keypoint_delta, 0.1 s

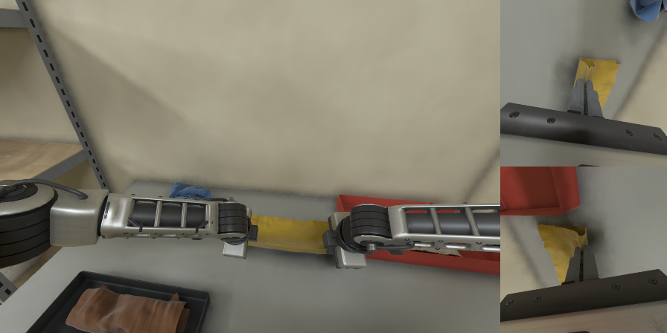R 208 467 356, 0 89 45, -3 45 -89, 2. L -20 466 391, 8 85 53, 13 -53 84, 2. Base. Head -6 32. Camera 512, 0 52 85, 100 0 0

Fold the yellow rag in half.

R497510489502496506502500498 L498511488501495505499501498 B500500500
